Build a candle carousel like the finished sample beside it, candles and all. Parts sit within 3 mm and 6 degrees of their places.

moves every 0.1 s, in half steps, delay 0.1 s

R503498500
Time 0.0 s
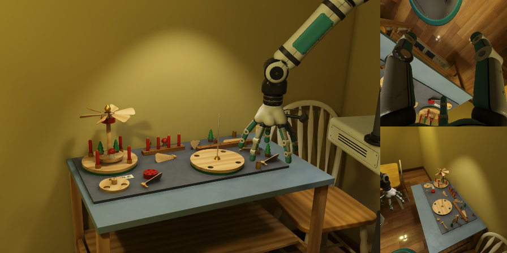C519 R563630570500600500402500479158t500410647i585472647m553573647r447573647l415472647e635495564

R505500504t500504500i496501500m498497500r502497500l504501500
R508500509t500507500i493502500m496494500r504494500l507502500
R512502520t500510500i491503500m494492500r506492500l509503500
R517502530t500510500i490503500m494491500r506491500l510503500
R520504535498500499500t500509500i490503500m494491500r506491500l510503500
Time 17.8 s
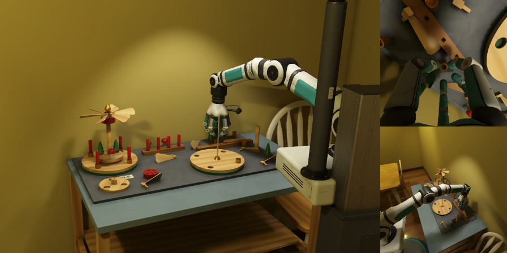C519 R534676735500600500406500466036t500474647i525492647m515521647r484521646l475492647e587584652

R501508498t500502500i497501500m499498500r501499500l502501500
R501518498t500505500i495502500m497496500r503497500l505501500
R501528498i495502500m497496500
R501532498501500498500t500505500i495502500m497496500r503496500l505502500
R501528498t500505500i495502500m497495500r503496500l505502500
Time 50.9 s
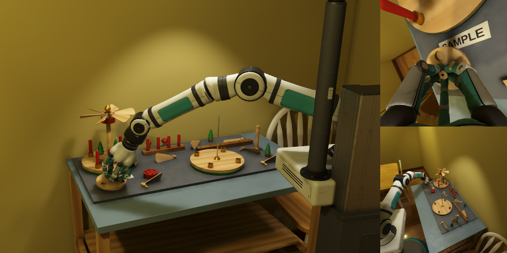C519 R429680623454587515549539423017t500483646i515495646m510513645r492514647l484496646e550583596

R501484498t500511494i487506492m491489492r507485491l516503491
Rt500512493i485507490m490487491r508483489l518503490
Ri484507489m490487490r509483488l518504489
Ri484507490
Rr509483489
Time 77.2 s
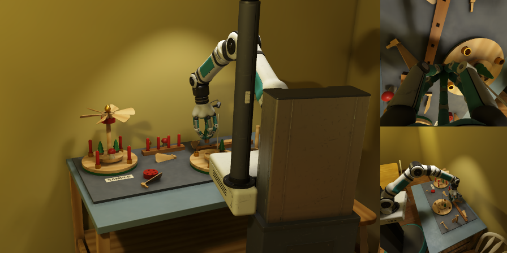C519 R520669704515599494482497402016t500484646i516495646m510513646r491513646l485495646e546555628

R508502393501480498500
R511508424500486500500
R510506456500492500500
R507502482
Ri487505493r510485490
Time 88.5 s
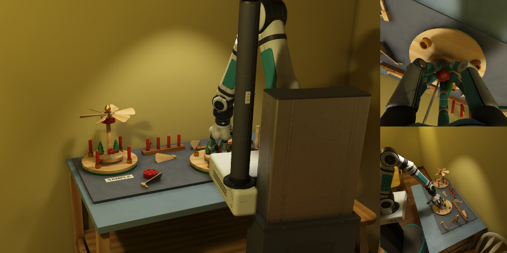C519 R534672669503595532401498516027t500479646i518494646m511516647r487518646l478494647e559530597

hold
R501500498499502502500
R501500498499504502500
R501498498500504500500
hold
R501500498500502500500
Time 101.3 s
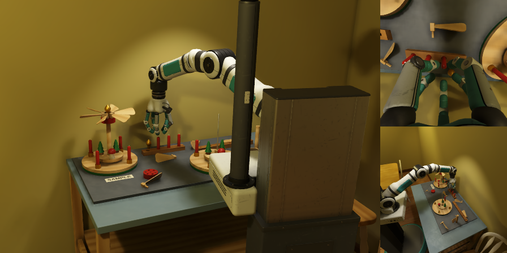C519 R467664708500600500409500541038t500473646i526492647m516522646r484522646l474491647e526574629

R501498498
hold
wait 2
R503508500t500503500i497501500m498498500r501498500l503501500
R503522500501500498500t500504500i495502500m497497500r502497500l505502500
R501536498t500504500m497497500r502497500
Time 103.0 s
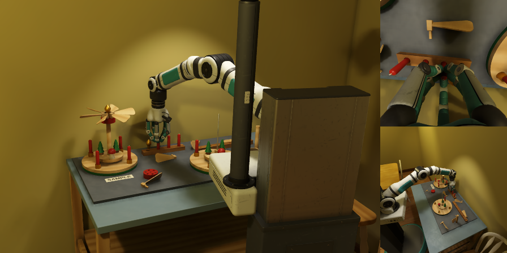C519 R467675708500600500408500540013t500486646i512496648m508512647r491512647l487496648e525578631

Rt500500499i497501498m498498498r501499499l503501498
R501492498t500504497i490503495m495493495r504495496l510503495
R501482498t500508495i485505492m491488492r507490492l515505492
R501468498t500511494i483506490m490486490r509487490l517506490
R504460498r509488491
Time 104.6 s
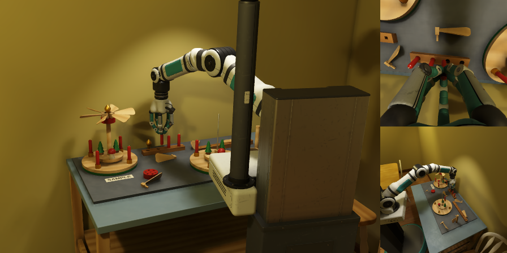C519 R473665707502600498408503540009t500488646i511497647m508510646r492511646l488496647e528572629

R617476488489502494500
R622482487493502496500
R624484486496502499500
R622486484500504500500
R623488483503504503500
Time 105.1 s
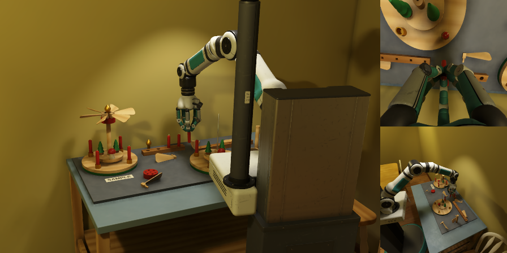C519 R504660704505599491409508541009t500488646i511497647m508510646r492511646l488496647e542557627

R623494480506504502500
R619504482510504503500
R606514484513504503500
R581518490513502503500
R552516494512502502500
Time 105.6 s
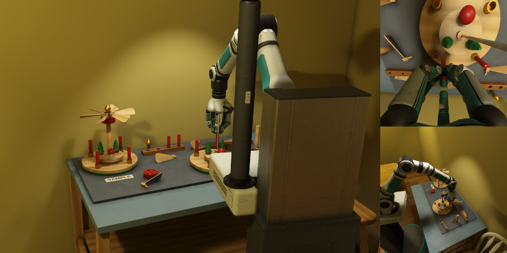C519 R534661700501600500411501545009t500488646i511497647m508510646r492511646l488496647e557543619

R527508496
hold
hold
Rm491487491r508487491l517505490
hold
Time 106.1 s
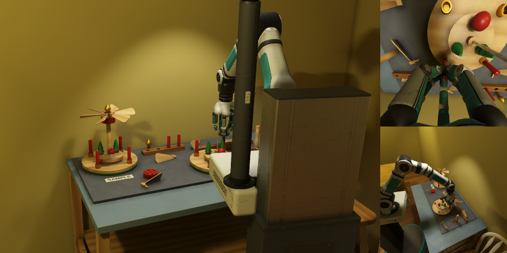C519 R539663699500600503411499546009t500488646i511497647m508510646r492511646l488496647e560541617

hold
R501502498
R500506500
R500508500
R500510500
R501510498
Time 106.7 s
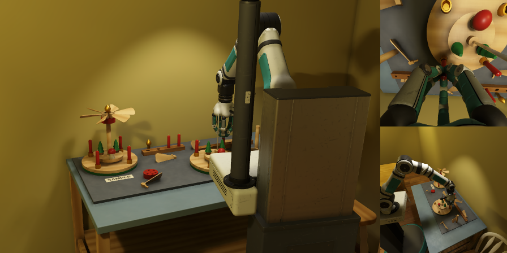C519 R539665699501600503411499546009t500488646i511497647m507510646r492511646l488496647e560541618

R501508498
R501508498
R501510498
R501510498
R503510497
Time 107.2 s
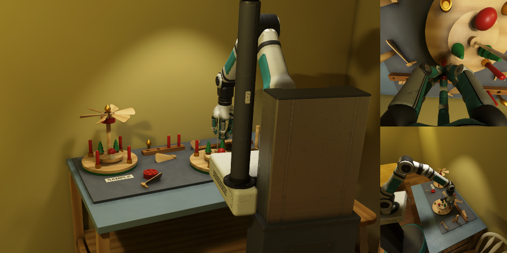C519 R539668699501600503411499546009t500488646i511497647m507510646r492511646l488496647e560543619

R503508497m491488492
R503504500
hold
hold
hold
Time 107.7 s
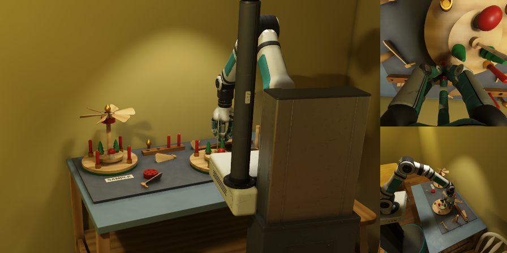C519 R539670700501600503411499546009t500488646i511497647m507510647r492511646l488496647e559543620

hold
Rt500506497i489503494m494492495r505491495l511504494
Rt500501499i497501499m499498499r501498499l503501499
Rt500499500i501500500m500501500r500501500l499500500
R501498498m500501500
Rt500499499i501500499m500501499r500501499
R501496498m501501499r499500499l499500499
R503490497t500496500i503499500m502503500r498503500l497499500
R501480498t500493501i509497500m505506500r495506500l491497499
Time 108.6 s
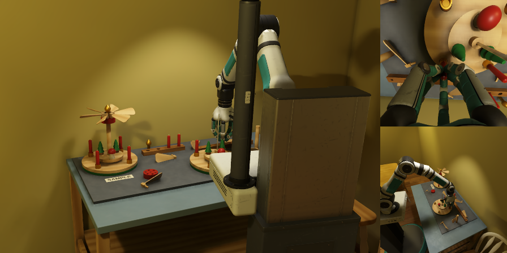C519 R539669700501600503411499546014t500486645i513496647m509512646r491513646l486496647e559543620

R489464504497500500500t500489501i511496500m506508500r494508500l489496499
R471452510496498499500t500490501i511496500m506508500r494508501l490496500
R439456520494496498500
R410470530491496498500
R388490532493496499500r499501500l499500500
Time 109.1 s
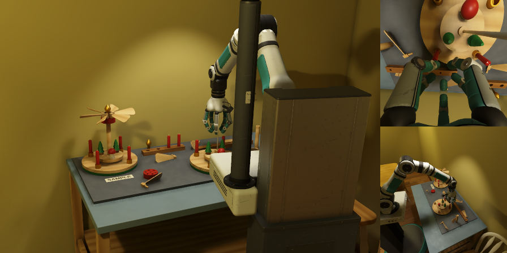C519 R529660703502600500410502544037t500473647i525492647m515521647r484522647l475491647e557543619

R379502530494496501500
R377508526497496500500
R378512521
R379516517503498503500
R386516515506498505500
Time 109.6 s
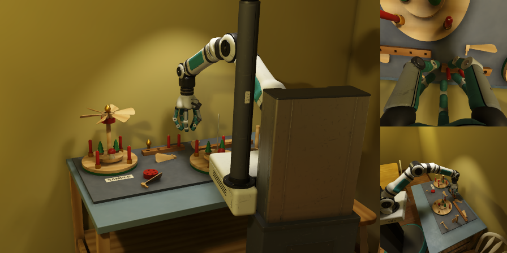C519 R496661711503600496409504541038t500473647i526491647m516522647r484522647l474492647e541559629

R415512512506498505500
R447508508505498504500
R476504504
hold
hold
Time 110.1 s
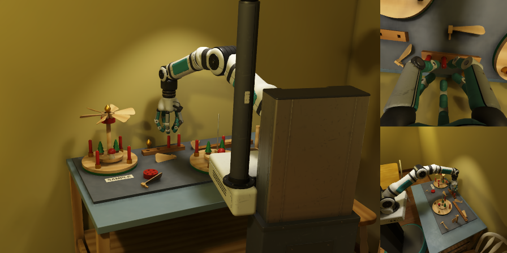C519 R478665713501600499408501540038t500473647i526491647m516522647r484522647l474492646e531571632

R503496497502500501500
hold
hold
hold
R503510500t500504500i496501500m498497500r502497500l503501500
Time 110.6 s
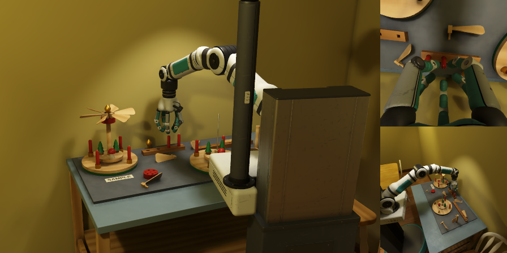C519 R478664713500600500408500540038t500473647i526491647m516522647r484522647l474492646e531571631

R503522500t500506500i495502500m497496500r503496500l504502500
R501536498i495502500m497496500r503496500l504502500
R503542497t500506500i495502500m497496500r503496500l505502500
R503536497t500506500i495502500m497496500r503496500l505501500
R503522497t500506500i495502500m497496500r503496500l505501500
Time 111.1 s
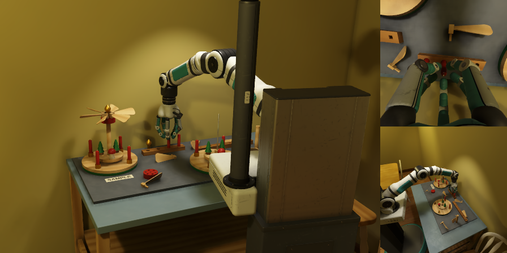C519 R478673713500600500408500540026t500480647i521493647m513518647r487518647l479494647e531574633

R501506498t500506500i494502500m497495500r503496500l505501500
Rt500506500i494502500m497495500r503495500l505502500
Rt500506500i494502500m497495500r503495500l505502500
Rt500506500i494502500m496495500r504495500l505502500
Rt500501499i494502499m499499499r501499499l506502499
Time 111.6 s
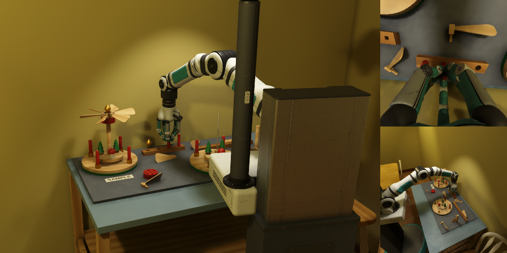C519 R478675713500600500408500540012t500488648i513496647m509512648r491512648l486496647e530575633

Ri493502499l506502500
Rt500506497i494502496m495494496r505494496l505502497
Rt500511495i489503493m492489493r508488493l510503493
R503492500t500514493i484505489m488484490r512484490l516505489
R503482500i483505488r511484489l516505489
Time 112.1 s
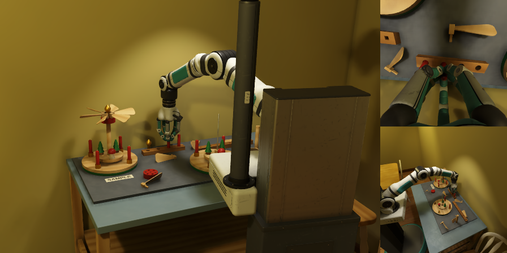C519 R478675713500600500408500540010t500490647i511497647m508511647r491512647l488496647e530575633

R501468498i483505489l515505490
R503460497t500513493r511485490
R503464497i484505490
R504476498
R503486500
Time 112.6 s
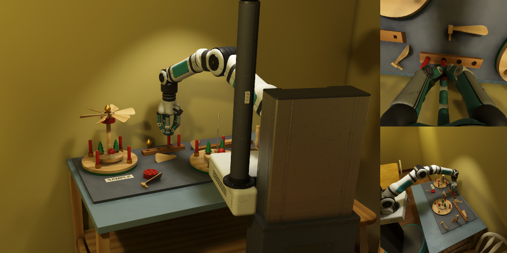C519 R478667713500600500408500540009t500490647i511497647m508511647r492511648l488496647e531572632

hold
hold
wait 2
R513496485497500500500
R527492468496502499500
R546488445494502498500t500514492l514506490
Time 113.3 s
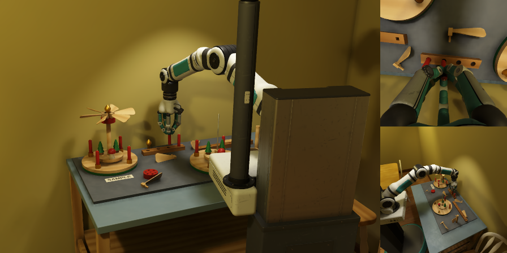C519 R480666711500600499408501540009t500490647i511497647m508511648r492511648l488496647e532570631

R561486423494500498500
R571484411494500498500
R576484405494502498500
R578486403
R576488405499502502500
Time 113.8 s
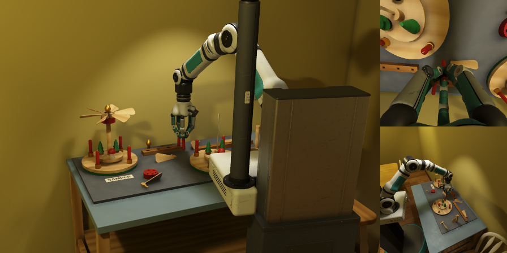C519 R497663689502600494409504541009t500490647i511497647m508511648r492512648l488497646e541550620

R578490406500504503500
R581494406503506503500
R577500408505504504500
R570506412506504505500
R552508434506504505500
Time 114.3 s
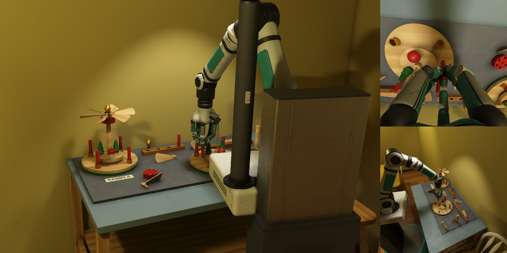C519 R517662664498600498410499544009t500490647i511497647m508511648r492512648l488497646e554533601

R536506457
R518504478502500501500l514506492
hold
hold
hold
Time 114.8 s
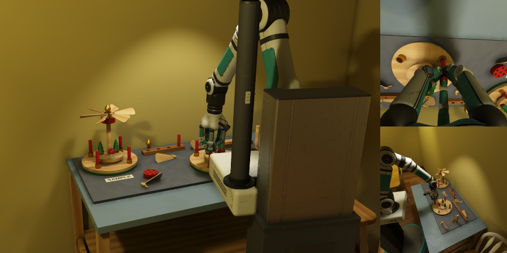C519 R523664656496600501411496546009t500490647i511497647m508511648r492512648l488497647e560528593

hold
hold
R503502500
R504508501
R504510501
R503510500
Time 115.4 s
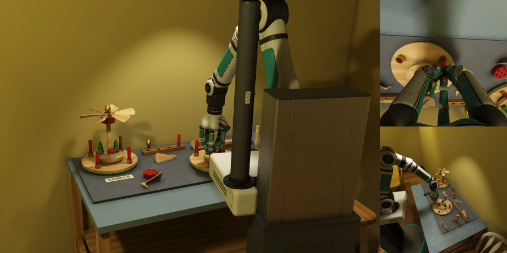C519 R523665657496600501411496546009t500490647i511497647m508511648r492512648l488497647e559529594

R501510498
R501510498i485506490m489486489r510485489l514507490
R503510500
R503510500
R501508498
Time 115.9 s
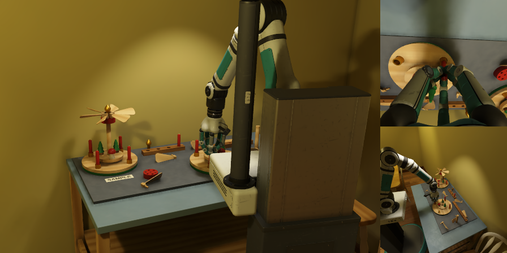C519 R523668657496600501411496546009t500490647i511498647m508511647r492512648l488497647e558530596

R501506498
R504504498
hold
R501498498
hold
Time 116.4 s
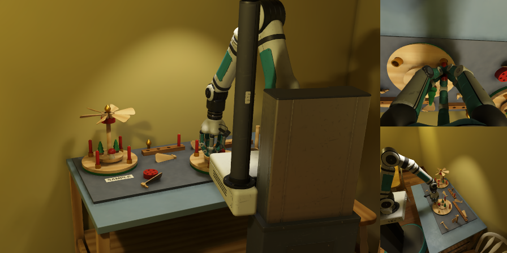C519 R523670657496600501411496546009t500491647i511498647m508511647r492512647l488497647e558530597

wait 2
Rt500508496i491503495m493492495r506491495l508504496
Rt500501500i499500500m499499500r501499500l501500500
Rt500499500i501500500m500501500r500501500l499500500
R503498500m500500499r500500499
Rt500499499i501500499m500500499r500500499l499500499
R501498498m501501499r499500499
R503492497t500495499i504498499m503504499r497503499l496499499
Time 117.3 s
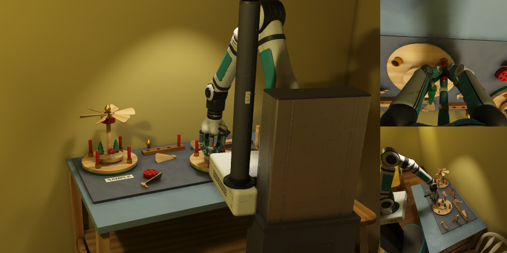C519 R523669657496600501411496546013t500488647i513497647m509513648r491514648l486496647e557530597

R501482498t500490499i507497500m505506499r495506499l493497500
R493466505498498499500t500488500i509496500m505507500r494508499l490496500
R481454513497496497500t500489500i510496500m506508500r494508500l489496500
R459454536495494493500t500493500i508497500m504506500l492497500
R439464561494490492500t500496500m502503500r498503500l496498500
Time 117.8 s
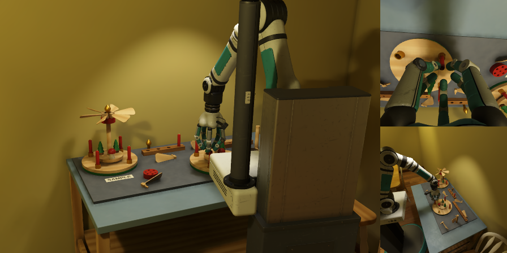C519 R520662659497600499410498544035t500475647i522493647m515520647r484521646l476493646e558529595

R431480583491492492500r501500500
R434494599492494494500r501499500
R442504608497496495500
R447510612498498496500
R448512613501500498500
